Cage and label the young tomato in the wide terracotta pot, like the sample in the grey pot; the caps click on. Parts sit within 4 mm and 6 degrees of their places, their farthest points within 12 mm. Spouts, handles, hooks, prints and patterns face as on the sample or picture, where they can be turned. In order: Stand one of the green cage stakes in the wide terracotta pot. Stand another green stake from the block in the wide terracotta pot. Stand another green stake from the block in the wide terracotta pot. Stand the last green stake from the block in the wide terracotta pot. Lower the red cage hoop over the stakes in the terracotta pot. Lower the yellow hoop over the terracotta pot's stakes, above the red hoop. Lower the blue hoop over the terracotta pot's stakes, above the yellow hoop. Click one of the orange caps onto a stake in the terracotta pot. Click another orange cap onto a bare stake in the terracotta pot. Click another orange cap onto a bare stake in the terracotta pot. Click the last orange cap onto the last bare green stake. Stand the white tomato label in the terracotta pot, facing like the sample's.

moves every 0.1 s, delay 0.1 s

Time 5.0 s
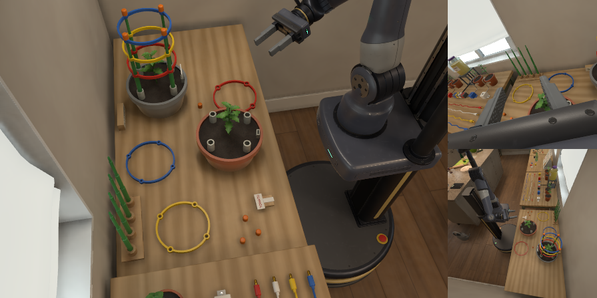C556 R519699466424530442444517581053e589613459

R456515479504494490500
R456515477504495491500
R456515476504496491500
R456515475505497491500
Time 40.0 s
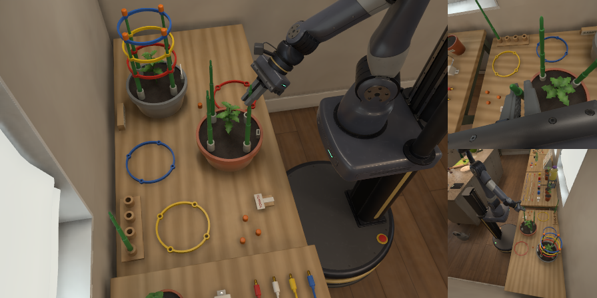C556 R510720435438572469455500589008e597610443

R500522500
R500521501
R500514501
hold
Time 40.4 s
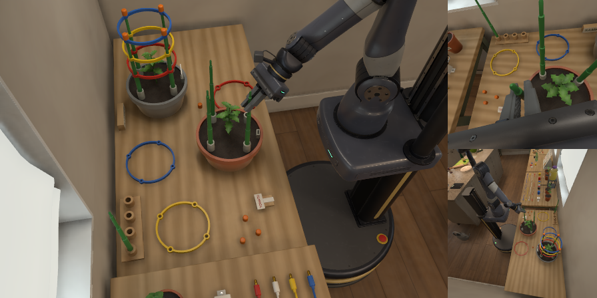C556 R510726435438571468455500589008e588611445

hold
R500504500
R500501500501500498510
hold
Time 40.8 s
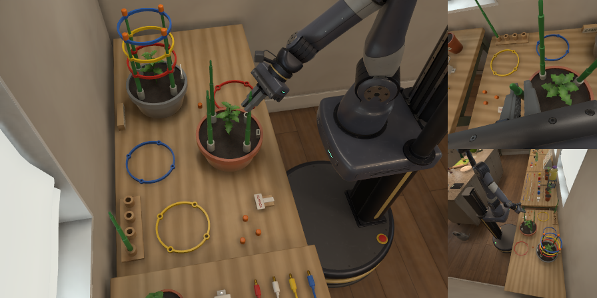C556 R510726435437571468455500589009e588611445

hold
R500499500
R502498501501500500514
R510495505
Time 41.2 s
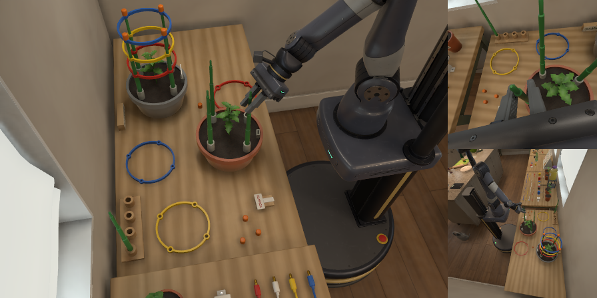C556 R510726435438572469455500589023e589611445

R518491510
R520489511
R517488509
R511481509
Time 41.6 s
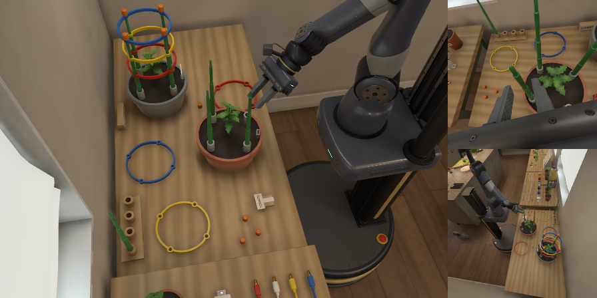C556 R517722439438572469455499589032e598610443

R507472510500499500500
R503464508
R497461502500499499500
R485469491500498499500
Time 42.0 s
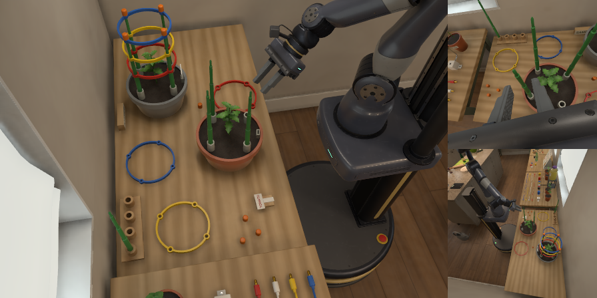C556 R519709442438572469454499589032e613612436

R474481481500497500500
R467496472499496500500
R463505467499495500500
R462512465499494500500
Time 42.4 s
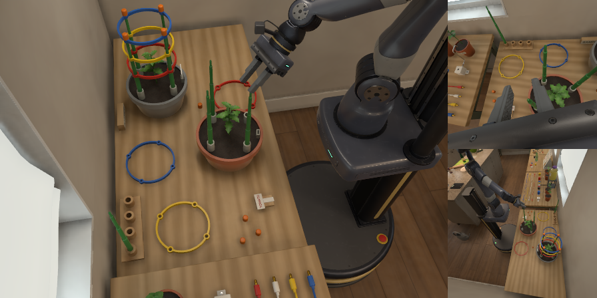C556 R508703433441573465450500586032e612611439

R462516464500494501500
R463518465500494501500
R464519466499494501500
R464520467499494500500
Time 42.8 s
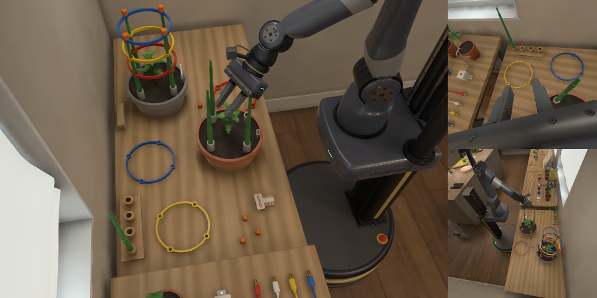C556 R492710417444573460442499581032e591611442

R465520467500495500500
R464521466500496501500
R464520467499496501500
R464520468500496500500
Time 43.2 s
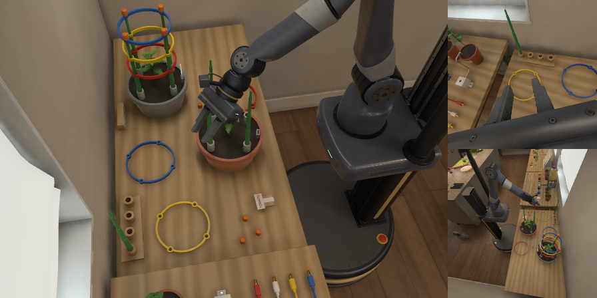C556 R477718402447572456436499577032e570615438

R463520469500497500500
R463519468499497500500
R463518469499497501500
R462516470500497501500
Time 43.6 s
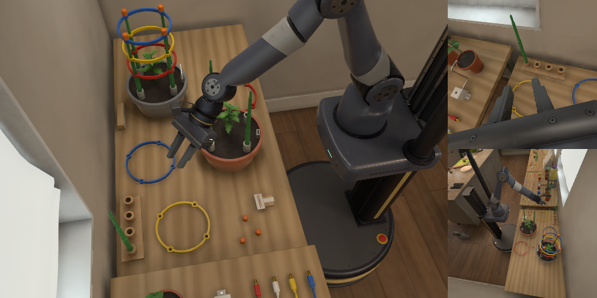C556 R461727388449573453432500574032e551624431

R461516469500497500500
R461514470500498500500
R461512471500498501500
R462511472500498501500
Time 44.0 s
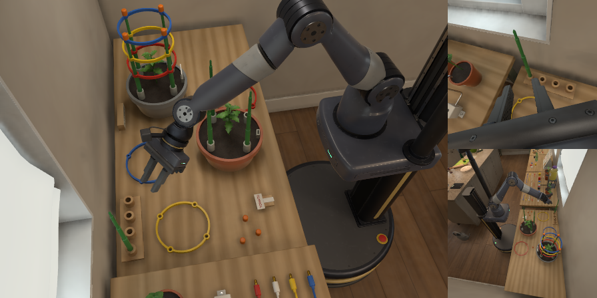C556 R443734374451573452429500571032e537637424

R464511475499498500500
R471510480
R481508486500499501500
R492504493
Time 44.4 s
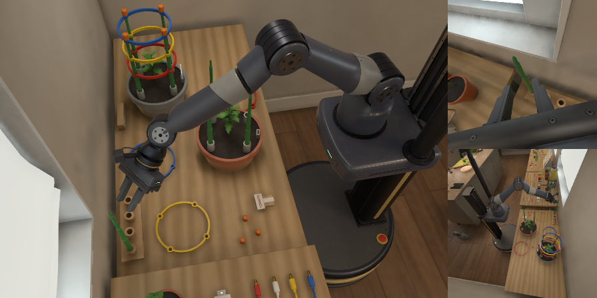C556 R429739363453573450427500569032e527651418

hold
hold
hold
hold
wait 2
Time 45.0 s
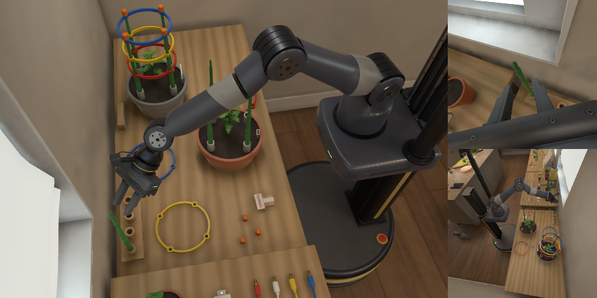C556 R428739362452572450427499568032e525654417

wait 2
R496506496
R490513489
R488516486
R488514486
R489510488
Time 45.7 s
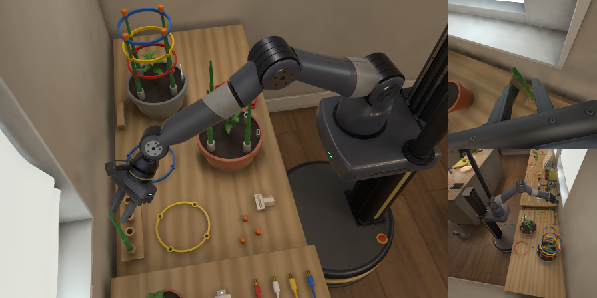C556 R425744358452572450427499568032e522661414

R490508490
R495503495
R499500499
hold
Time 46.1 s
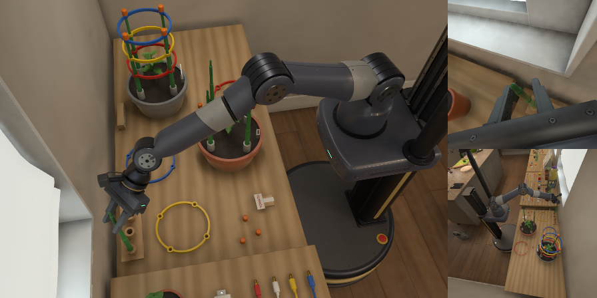C556 R420748353452572450427499568032e519669412

R501499501500500500468
hold
hold
hold
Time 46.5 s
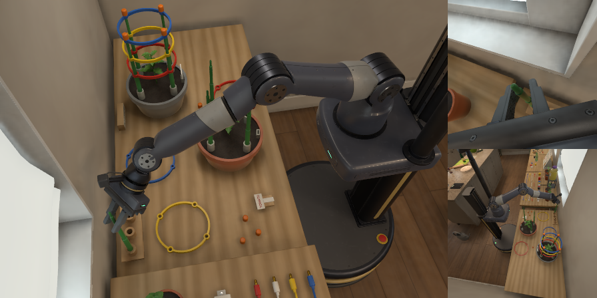C556 R420748353452572450427499568020e519669412

hold
hold
R500492501
R500482501
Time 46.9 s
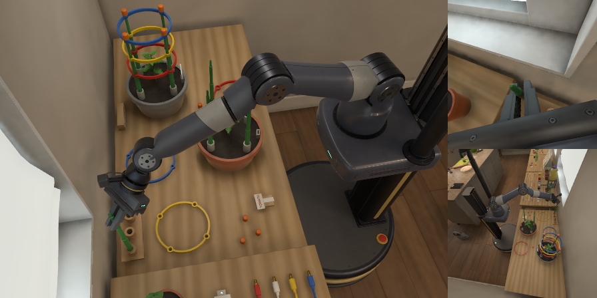C556 R420748353452572450427499568008e519669412

R501471501
R501464502
R501464501
R501471501
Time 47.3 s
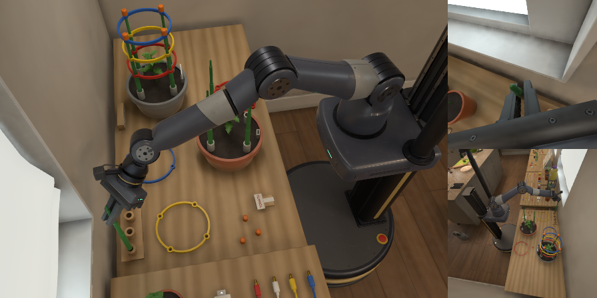C556 R420737353452572450427499568008e521664412

R501482501
R501492501
hold
hold
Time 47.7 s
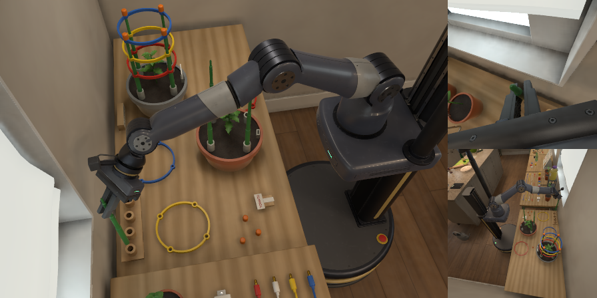C556 R420729353452572450427499568008e523660413

R509491508
R519482515
R528472521
R533467522
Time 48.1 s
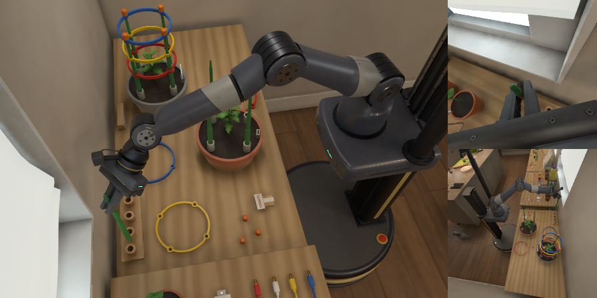C556 R424726356452572450427499569008e526654415

R535463521
R535461520
R535459519
R534458519
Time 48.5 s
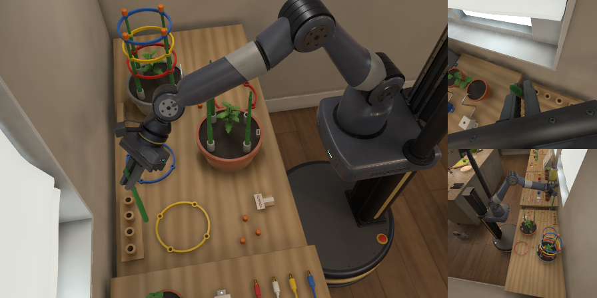C556 R438711365452572450427499569008e540635422

R534458520
R533459521
R532459524500502500500
R532460526500504499500
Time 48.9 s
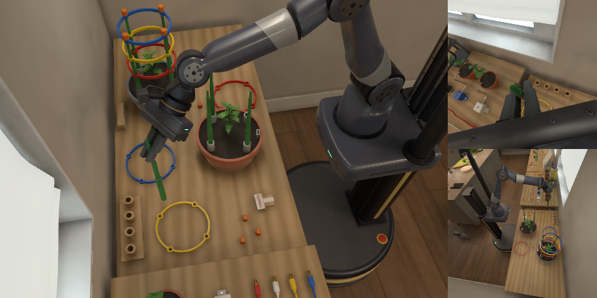C556 R452693374452572450427499569008e556622429

R531462529500504499500
R530463532500505500500
R529466535500506500500
R529468536500506500500
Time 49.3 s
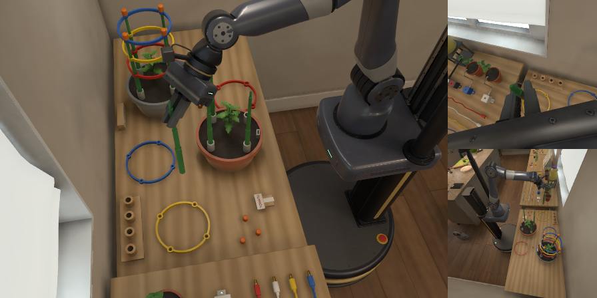C556 R465677386449572453432500573008e574614436

R528471539500506500500
R527473542500507500500
R527476545500508499500
R527478546500508499500
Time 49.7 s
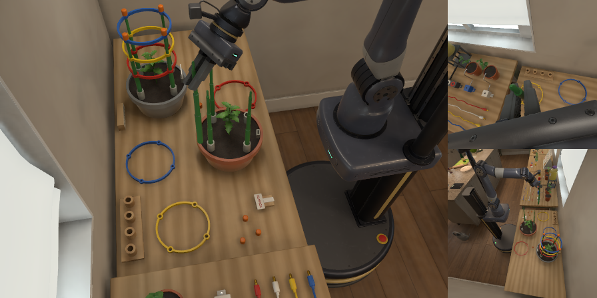C556 R477664403445572458439500579008e592611441

R526482548500509500500
R525486549501510500500
R524489551501511500500
R524493552500511500500
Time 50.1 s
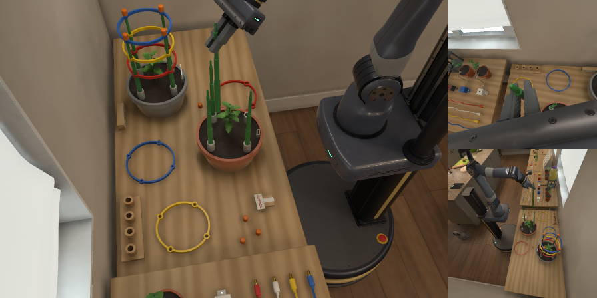C556 R489656423440572465450500587008e608611442

R524499552500512499500
R523504553500512499500
R522511552501512500500
R521518550501512500500
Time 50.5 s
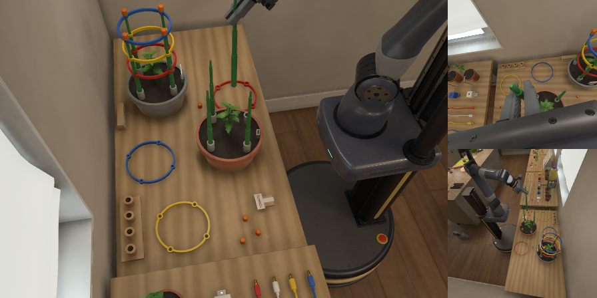C556 R499655445435572475465501594008e618613437

R519527544500510499500
R518535540500508499500
R515543530501507500500
R512549519501505500500
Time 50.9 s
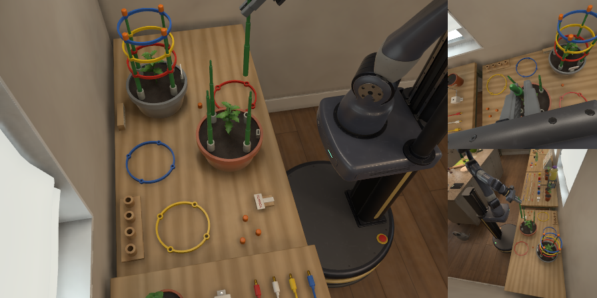C556 R508666464432572485479501598008e619614430

R508554508500503500500
R505555499500502500500
R502553491500502500500
R500549485500502499500
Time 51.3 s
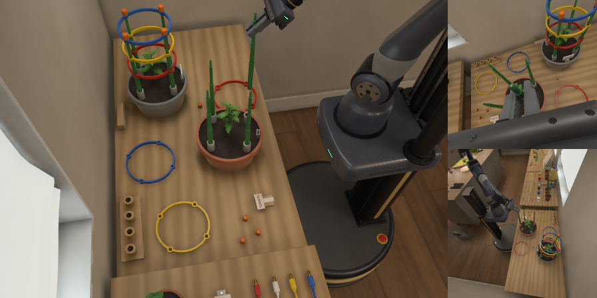C556 R512689468431572489485500599008e615613431

R499542485500502499500
R499532487500502500500
R499523493
R500516498
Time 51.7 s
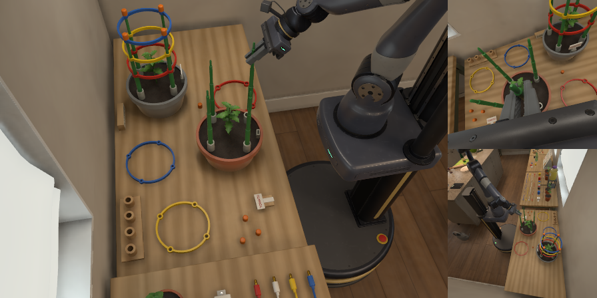C556 R512707462431572492488500599008e610611436

R500509500
hold
hold
hold
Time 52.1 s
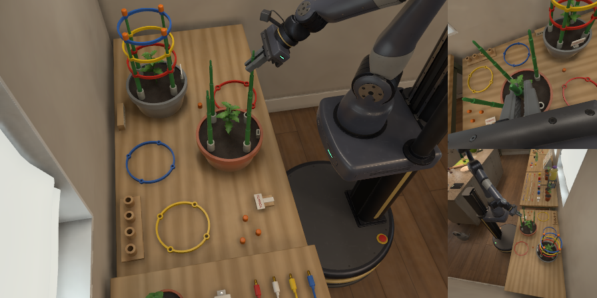C556 R512712461431572492488500599008e606611438

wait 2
R499500499
hold
R499500500
hold
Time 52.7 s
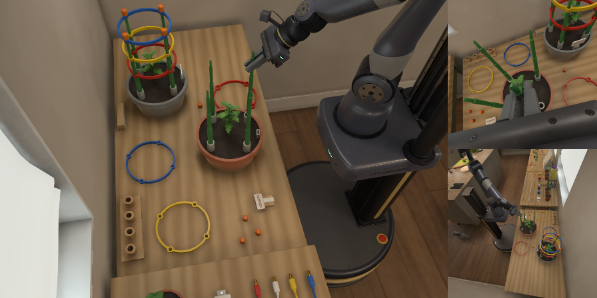C556 R511712461431572492488500599008e606611438

hold
R499503509
R498506516
R498508513
R499509507
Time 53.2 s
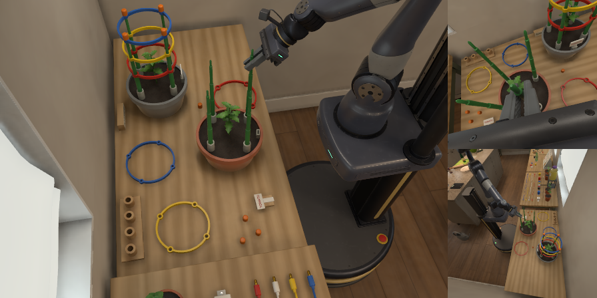C556 R511713465431572491488500599008e603611440

R500509503
R500508501
R500509500
R500513499
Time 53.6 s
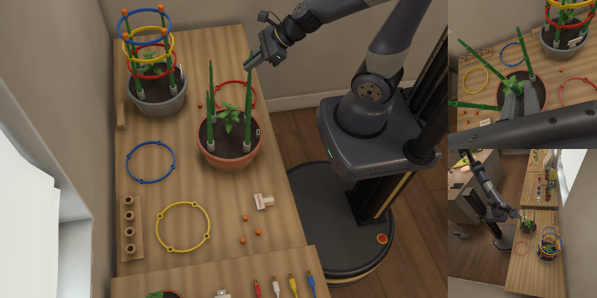C556 R511716466431572492488500599008e599610442

R500514499
hold
hold
hold
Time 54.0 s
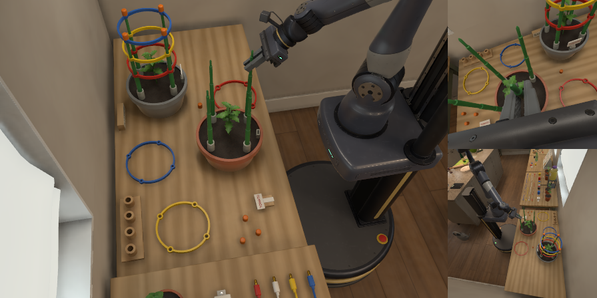C556 R511716466430571492488500599008e598610443

R498508499
R498502499
R498496499
R499492500
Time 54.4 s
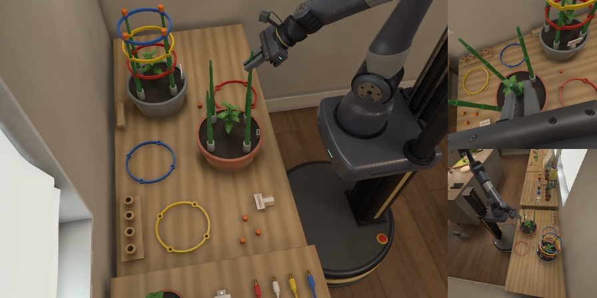C556 R511716466430571492488500599008e599611442

R501492500
hold
R500499500
hold
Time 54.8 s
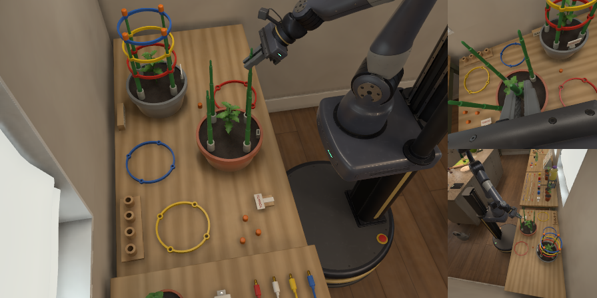C556 R511714466431572492488500599008e601611441

R499501500
R499504500
R498507500
R499508500
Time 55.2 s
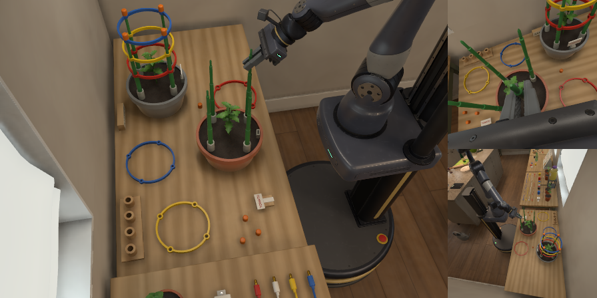C556 R510715466431572492488500599008e600610441

R500508500
R500509500
R500511500
R499510500
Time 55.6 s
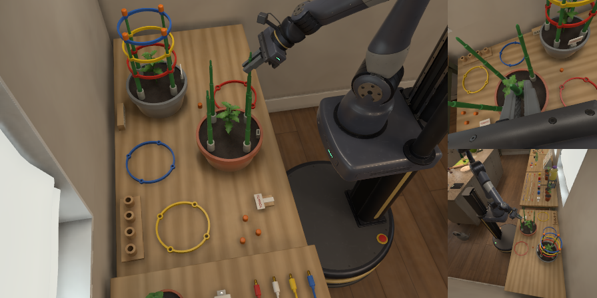C556 R510718466431572492488500599008e597610443

hold
hold
hold
R500511500
R500519500
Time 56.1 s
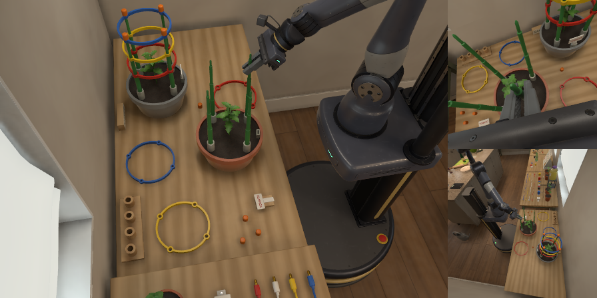C556 R510719466431572492488500599008e594611445

R500523501
R501521501
R501514501
R500508500
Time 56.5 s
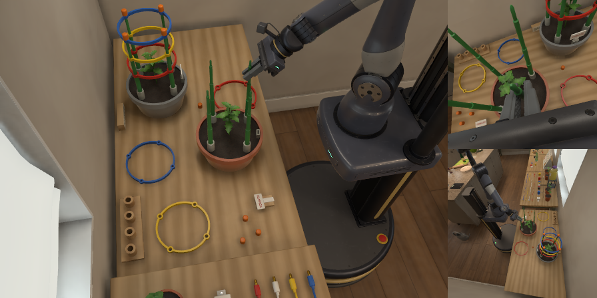C556 R511726466431572491488500599008e588611449

R500508500
hold
hold
R500504500
R500501500500500499510
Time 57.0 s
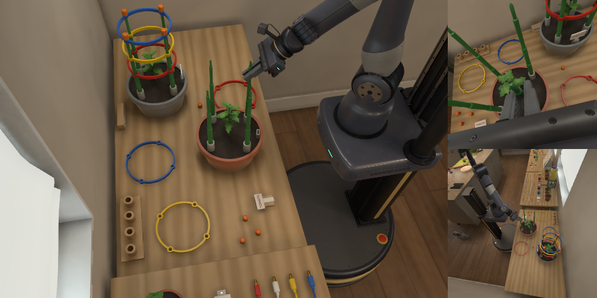C556 R511726466430571491488500599008e588611449

hold
hold
hold
R502498501500501499514
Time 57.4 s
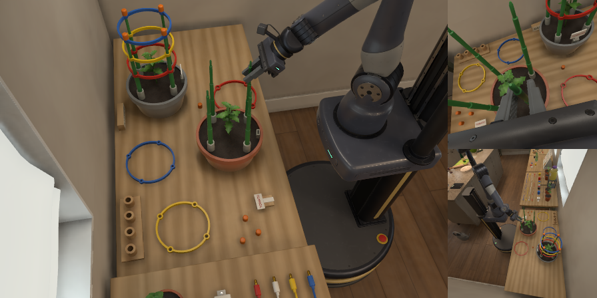C556 R511726466431572491488500599018e588611449

R511495502
R521492502500500500500
R522493503500500500494
R518497506
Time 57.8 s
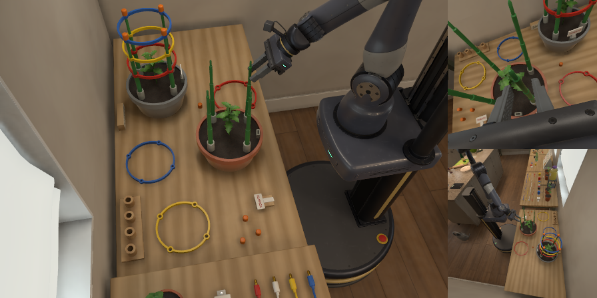C556 R517724467431572492488500599032e593611446

R515507513500500498500
R513517521501500496500
R511528531501501493500
R510535537501503491500
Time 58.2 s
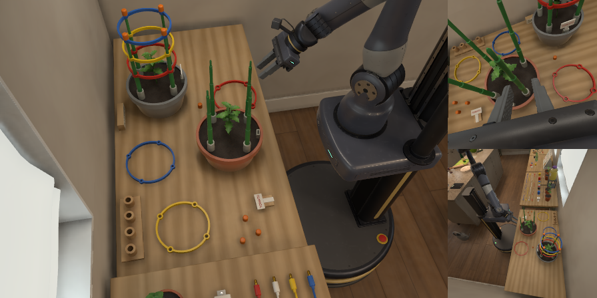C556 R523728474434575492488500599030e593611447

R507538540501504489500
R503540540501503488500
R497540539501502488500
R492539537501501487500
